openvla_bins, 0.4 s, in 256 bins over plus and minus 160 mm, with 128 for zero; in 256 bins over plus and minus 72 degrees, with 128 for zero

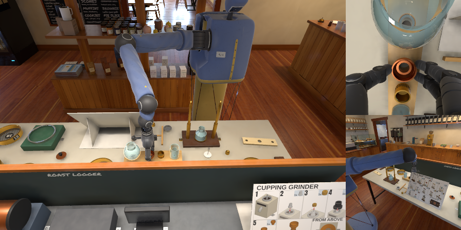R -136 227 1108, -1 76 65, -3 -65 76, 48, tips 0 -36 176, 15 34 178, -15 35 178. Base. Camera 1763, 1 -76 -65

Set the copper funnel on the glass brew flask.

128 118 119 128 128 128 54 128 133 126 128 124 127 128 124 127 128 128 128
